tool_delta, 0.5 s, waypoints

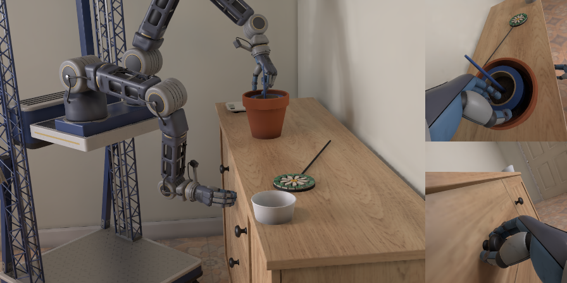R 29 708 1755, 99 14 6, 7 -8 -99, 22, tips 13 20 105, 18 56 106, 4 53 106, -10 52 102. L 139 417 1968, -34 94 -2, -70 -23 68, 15, tips 12 -20 104, 13 -58 105, 5 -37 62, -8 -34 56. Camera 1369, -1 29 96, 100 4 0

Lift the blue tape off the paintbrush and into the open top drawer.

R500500500500500500478t505543477i499475489m500486493r500496500 L499499502500500500501t500500500i500500500m500500499r500500499
